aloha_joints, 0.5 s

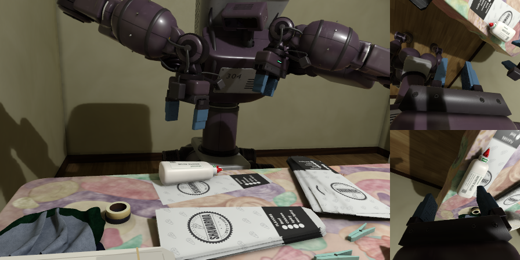R joints -18 126 56 127 100 -73 117, 592 -274 137, 2 -8 -100, 81 59 -3, 84. L joints 120 45 -56 137 86 -94 138, 499 -25 204, 13 -26 -96, 33 -90 29, 32. Torso joints 61. Camera 1294 -405 313, -94 21 -27, 21 98 5
[2.101, 0.792, -0.980, 2.398, 1.504, -1.643, 2.406, 0.34, -0.321, 2.202, 0.982, 2.214, 1.738, -1.280, 2.035, 0.89, 0.061]

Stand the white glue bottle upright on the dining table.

[2.056, 0.806, -0.955, 2.457, 1.381, -1.620, 2.563, 0.34, -0.442, 2.428, 0.990, 2.061, 1.736, -1.173, 2.540, 0.89, 0.061]
